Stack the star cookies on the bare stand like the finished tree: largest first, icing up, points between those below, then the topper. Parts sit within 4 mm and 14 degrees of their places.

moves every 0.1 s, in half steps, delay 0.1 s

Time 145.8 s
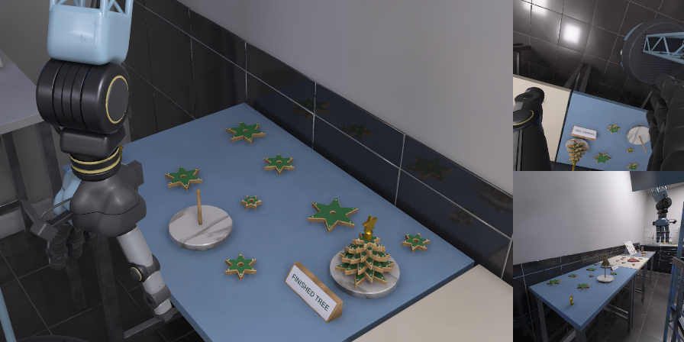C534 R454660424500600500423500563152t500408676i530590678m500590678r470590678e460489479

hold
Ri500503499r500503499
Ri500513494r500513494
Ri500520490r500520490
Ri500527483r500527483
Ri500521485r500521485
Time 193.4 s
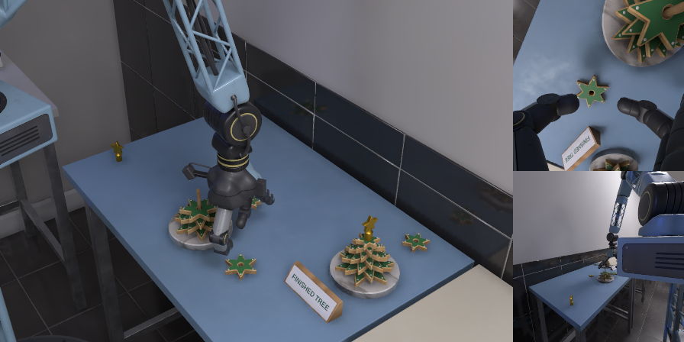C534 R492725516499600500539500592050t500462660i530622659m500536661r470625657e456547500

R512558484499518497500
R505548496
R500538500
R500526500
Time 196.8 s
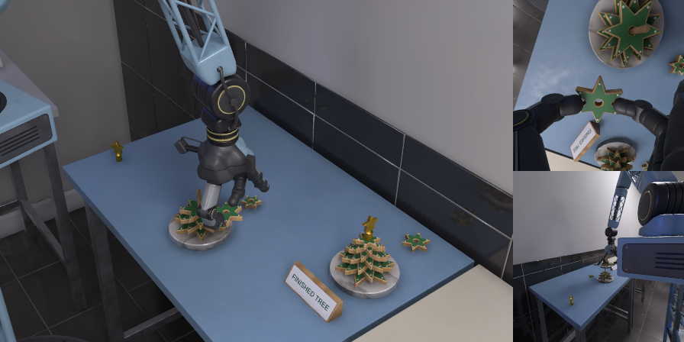C534 R483709527500600500543500590039t500468658i530613667m500530660r470613667e443532510

R449484570500496500500i500500499r500499500
R456492562i500500499m500496499r500496503
R462498550t500502499r500495503
R474502534502498501500i500496502r500497502
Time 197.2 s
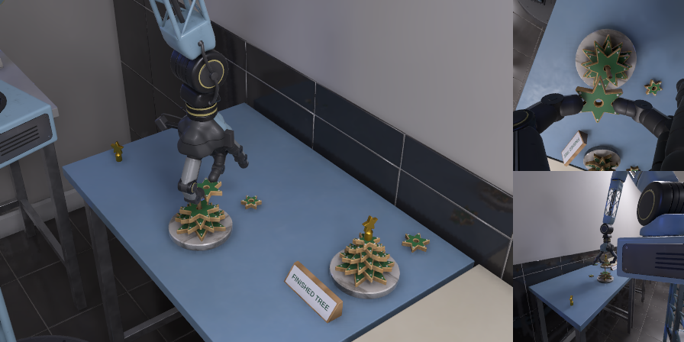C534 R473706540500600500541500591039t500468658i530612667m500530660r470611668e439528522

R484502521i500497502
R492500509
hold
Rr500501499
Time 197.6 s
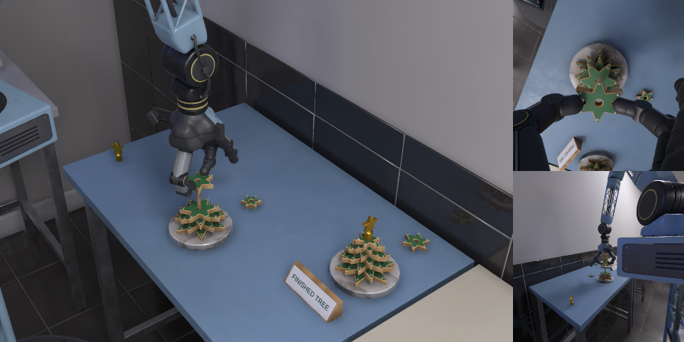C534 R470706544500600500540500592039t500467658i530610668m500530660r470609669e439527524

hold
R500502500
R498508499
R498518499
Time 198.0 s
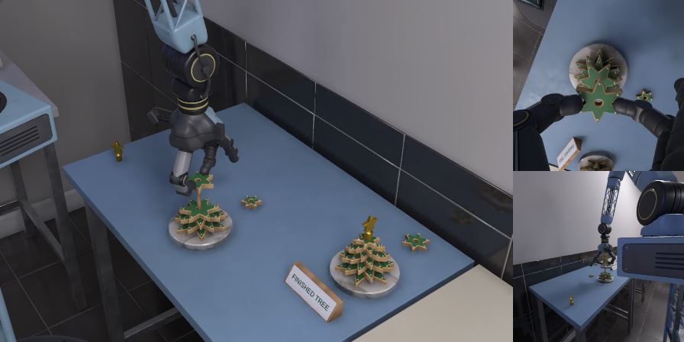C534 R470706544500600501540500592039t500467658i530610668m500530660r470610668e439527524

R499524502
R501526503
R500534500
R500540500
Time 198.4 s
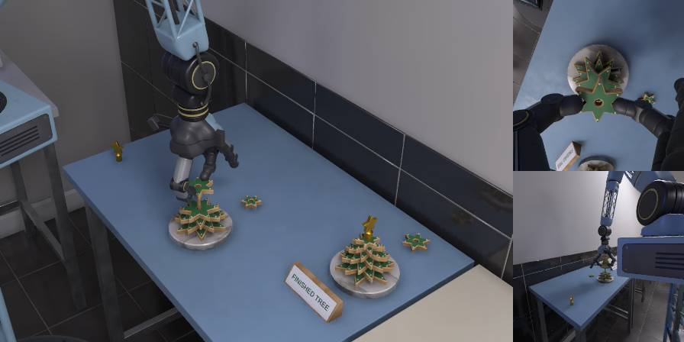C534 R470712544499600501540500592039t500467658i530610668m500530660r470610668e445532527

R500544500
R500542500
R498530499
R500516500
